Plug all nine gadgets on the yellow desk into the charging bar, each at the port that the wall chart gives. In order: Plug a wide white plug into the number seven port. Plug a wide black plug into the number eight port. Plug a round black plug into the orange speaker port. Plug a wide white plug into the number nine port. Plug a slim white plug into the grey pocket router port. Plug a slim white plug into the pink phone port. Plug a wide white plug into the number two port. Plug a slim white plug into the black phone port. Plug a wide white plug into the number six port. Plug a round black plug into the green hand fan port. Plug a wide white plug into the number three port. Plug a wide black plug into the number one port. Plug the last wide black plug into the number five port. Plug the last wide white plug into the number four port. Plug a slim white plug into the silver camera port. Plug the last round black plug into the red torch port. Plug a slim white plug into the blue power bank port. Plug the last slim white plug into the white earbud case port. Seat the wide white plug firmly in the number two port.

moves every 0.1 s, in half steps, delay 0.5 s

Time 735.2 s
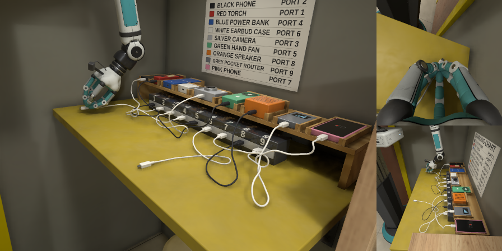C520 R413566479440577477488520597008t500488647i509497645m507510647r493511646l489496646e436421464

R498496496500504500500r500498500l501501500
R496494496500510502500
R494492495500520502500t500502499m499498499
R493488493500528504500
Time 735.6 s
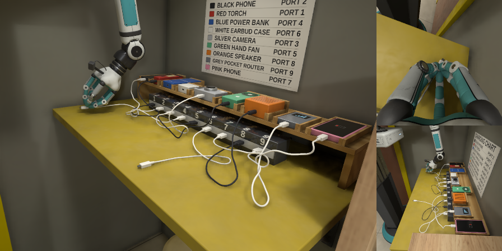C520 R413566479440577476488520597008t500489647i509497646m507510647r493511646l489496646e436422464

R491484493499534506500r501497499
R491484493501536506500r502497499
R491486493501536506500r502496498
R491486493501536506500
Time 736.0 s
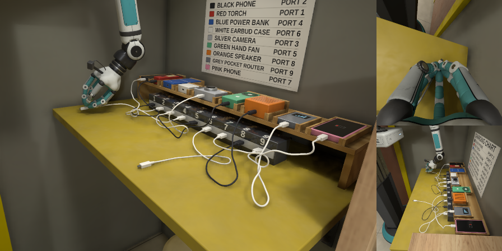C520 R413565479438576481496521598009t500488648i510497647m507510648r493511647l489496647e438420463

R491486493501536506500r502496498
R495486493501536506500r502496498
R498488496502536504500r502495498l503502499
R504492496502536504500
